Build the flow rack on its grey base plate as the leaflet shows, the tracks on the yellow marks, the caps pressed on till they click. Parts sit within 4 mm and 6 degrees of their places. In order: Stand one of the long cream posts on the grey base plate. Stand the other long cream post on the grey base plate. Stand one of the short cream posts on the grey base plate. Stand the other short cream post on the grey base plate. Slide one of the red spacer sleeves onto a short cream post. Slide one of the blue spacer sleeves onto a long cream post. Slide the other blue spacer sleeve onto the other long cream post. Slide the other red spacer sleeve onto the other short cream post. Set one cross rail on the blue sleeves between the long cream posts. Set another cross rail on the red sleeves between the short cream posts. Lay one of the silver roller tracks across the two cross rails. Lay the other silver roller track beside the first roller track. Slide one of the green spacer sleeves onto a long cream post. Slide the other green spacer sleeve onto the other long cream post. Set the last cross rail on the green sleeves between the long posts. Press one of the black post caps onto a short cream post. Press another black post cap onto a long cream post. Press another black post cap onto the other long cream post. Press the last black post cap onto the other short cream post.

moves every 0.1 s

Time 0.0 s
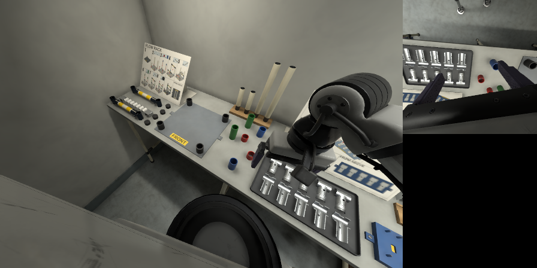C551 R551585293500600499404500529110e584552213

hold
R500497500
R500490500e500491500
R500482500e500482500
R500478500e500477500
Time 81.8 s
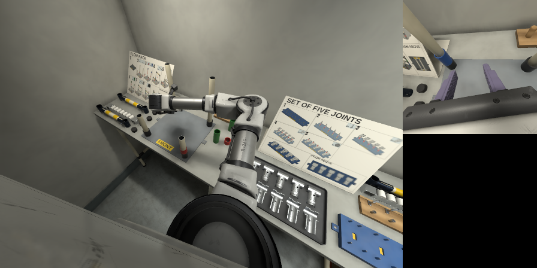C551 R471619406525565572595500468053e539568335

R540492462500511499500
R543494465499511499500
R546496467499511500500
R548497470500510500500
R550498473500510500500
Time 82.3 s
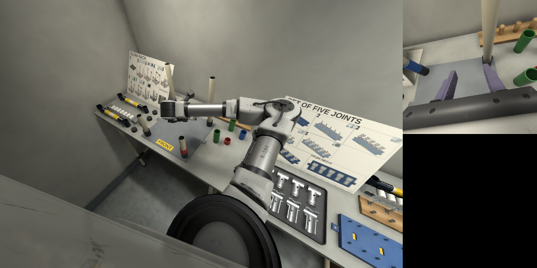C551 R492616390536565567588500452053e556564325

R551500476499511500500e533493474
R552502478499511500500e527480473
R553504481500511499500e525479472
R553506484500510499500
R553508487499510500500
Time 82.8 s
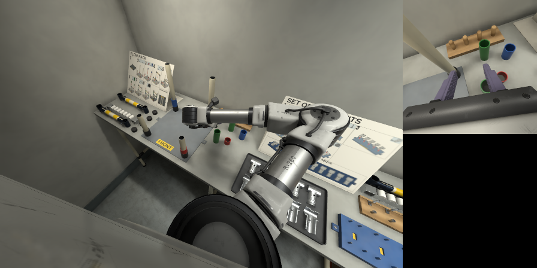C551 R522618378550565558576499436053e572558310

R553510490499510500500
R553513493500511500500
R553515496500510500500
R552515499500510500500
R549515500500509500500e511504481
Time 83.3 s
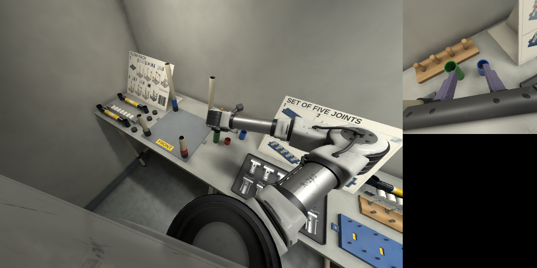C551 R550625376559565547563499422053e583561295

R540513500500508499500
R530509500500506499500
R516505500500503500500
hold
hold
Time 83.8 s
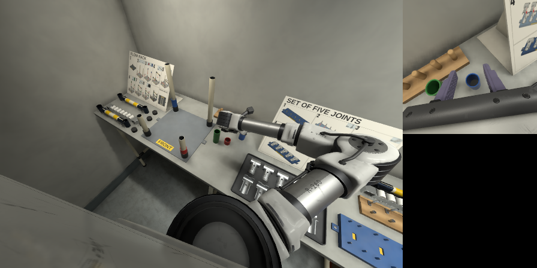C551 R561629375563565543557499418053e585562291

hold
hold
R500512500
R500523500
R500528501
R500527500
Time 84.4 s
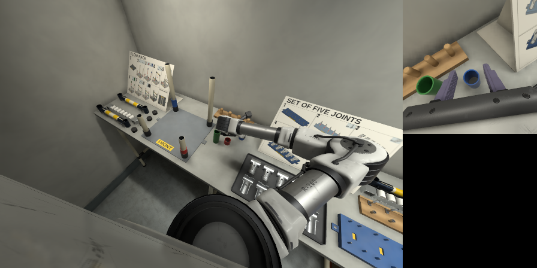C551 R561637376563565543557499418053e585567292

R500524500
R500520500
R500512500
hold
hold
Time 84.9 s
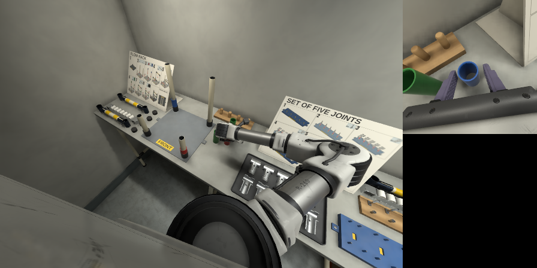C551 R561645376563565543557499418053e585572293

R500500500500500500469
R500500500
hold
hold
hold
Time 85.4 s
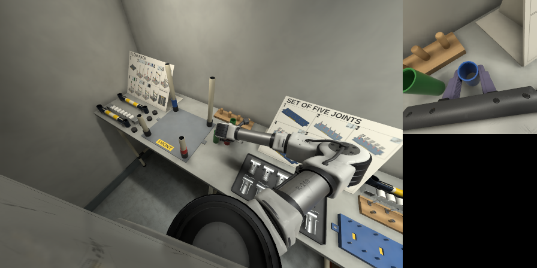C551 R561645376563565543557499418033e585572293

hold
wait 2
R500484500e500487499
R499468500500499500500
R497456502500496500500
R494451504500494500500
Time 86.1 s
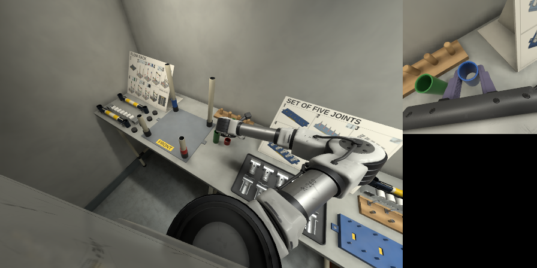C551 R560634376562565545560499420033e585565291

R492447506500491500500
R490446507500489500500
R490445506501489500500e499468483
R489445506501489500500e498468482
R489445507500489500500e499476483
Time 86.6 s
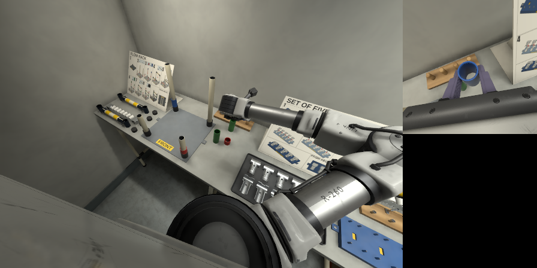C551 R555605379552565556573499432033e585548283

R489445507500489500500e503493486
R489446507500489500500e503496488
R489446507500489500500
R487446508500488500500e499494496
R483448510501488500500e500502504
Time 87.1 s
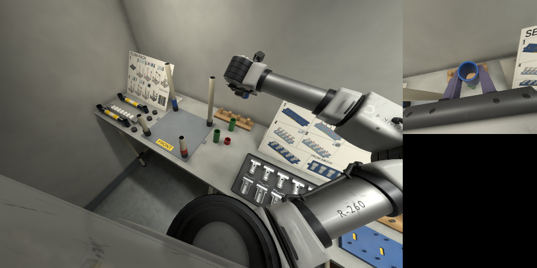C551 R548575383539565565586499449033e586542277

R475455514501487500500e495499513
R465463519500486500500
R456476524500486500500
R451487526501487500500
R451496526501489500500
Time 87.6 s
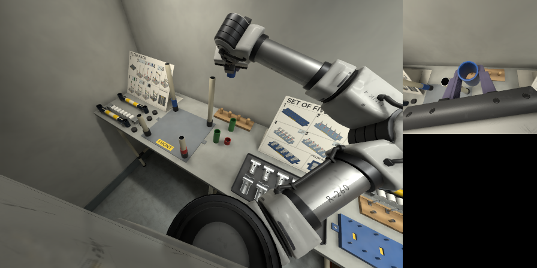C551 R532559392523565572595499470033e580540289

R454499524500490500500
R466501518500492500500
R479503511501495500500
R490510505
R497516501
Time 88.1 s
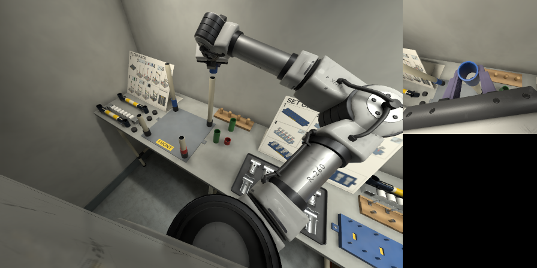C551 R513559402513564575599499483033e573540300

R500512500
hold
R500500499
hold
hold
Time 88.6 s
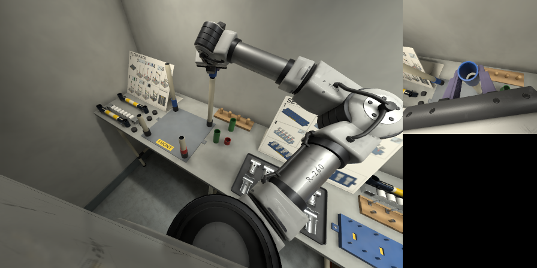C551 R513563401513564575599500483033e574541300

R500502500499500500500
R500504500
R500505500
R500505500
R500506500
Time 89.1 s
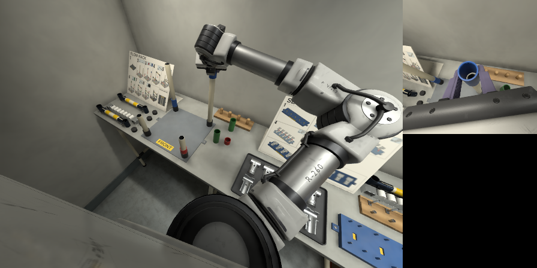C551 R513565401513565575599499483033e574542301

R500506500
R500505500
R500505500
hold
hold
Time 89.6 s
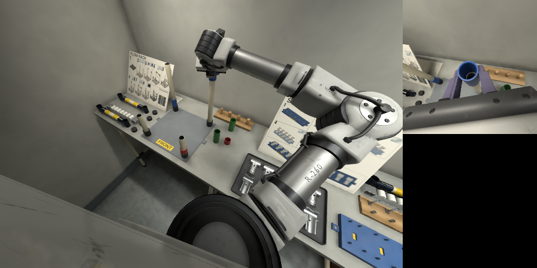C551 R513568401513565575599499483033e574543301

hold
R499512500
R499525500500500501500
R500535500
R501540499
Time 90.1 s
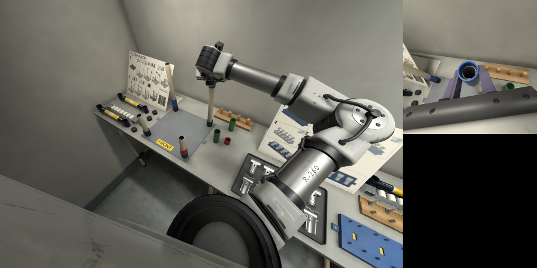C551 R513577401513565575599500483033e576548301

R500543499
R499544500
R499543500
R499543500
R500543500499499500500
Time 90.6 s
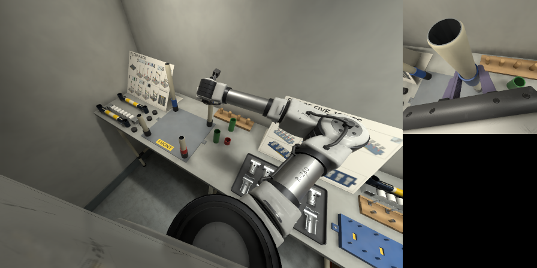C551 R513602401513565575599500483033e578560303

R500543500e501521503
R500543499500500500500e500520503
R499543499
R500543499
R500541500
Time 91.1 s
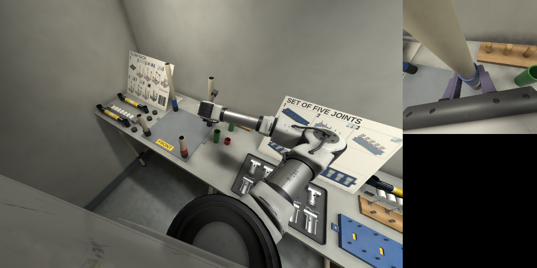C551 R513623401512565575599500483033e578572305

R500533500
R499524499
R499512499
Re500500500
R499501499
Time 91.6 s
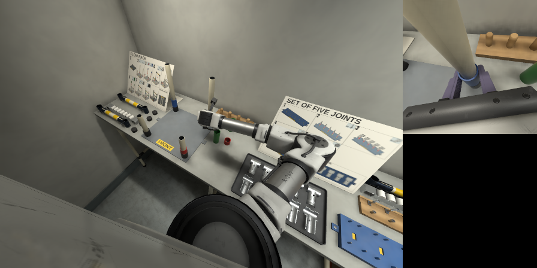C551 R513634402513565575599500483033e577579305

hold
R499501499499500500521
hold
hold
hold
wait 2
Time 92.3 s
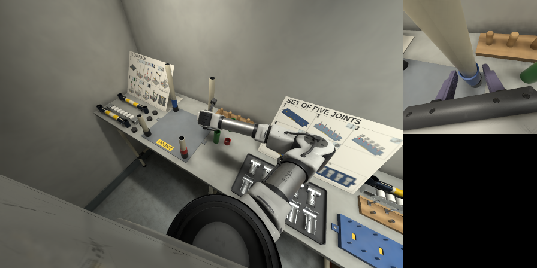C551 R513634401513565575599500483054e577579305

hold
hold
hold
hold
R499490489
R497480478500499500500
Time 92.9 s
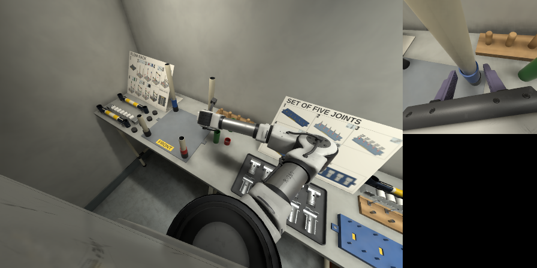C551 R512631398513565575599500483054e578578304

R500474471500497501500e513481482
R504473470499495501500
R512475473497490500500
R519479477496485500500
R526485477495483500500
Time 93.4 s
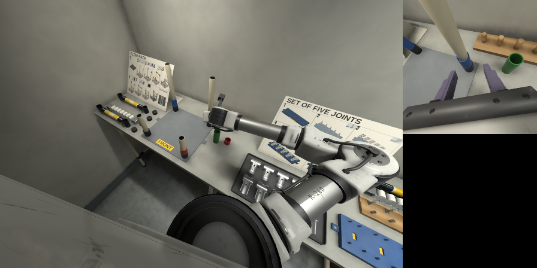C551 R518619384499569573600500501054e587566288

R529492476495482500500
R530498475495481500500
R530503475495481499500
R526509478495481499500
R521515482496482499500
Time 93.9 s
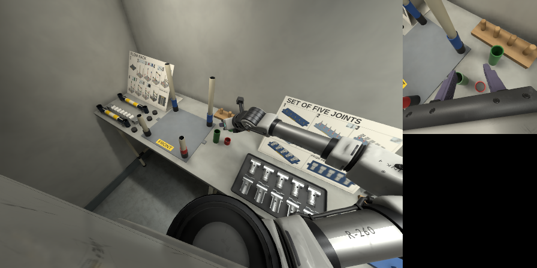C551 R532620371477575562594501534054e592554262

R514522486496482499500
R508528490496482498500
R503528494497485498500
R500524497498489498500
R499514499498494499500
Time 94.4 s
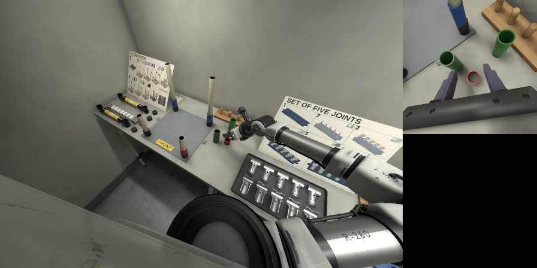C551 R535633367464579550582501557054e594559259

hold
R500500500500499500500
hold
hold
R500512500
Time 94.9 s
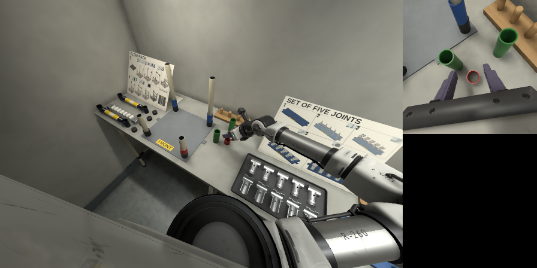C551 R535633367463579549581501558054e594561260

R501524500500501499500
R500529500
R500527500
R501523500
R501519499
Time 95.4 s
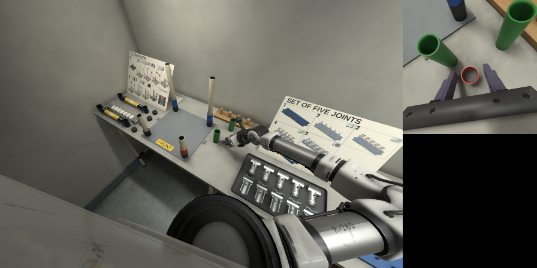C551 R535646367464579550582501558054e594567263

R500511499
R499504500
hold
R500500500500500500469
hold
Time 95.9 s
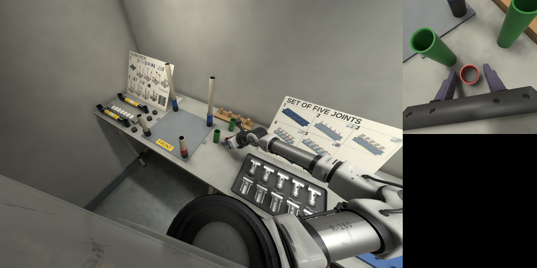C551 R535649367464579550582501558054e594569263

hold
hold
hold
hold
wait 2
R500485500
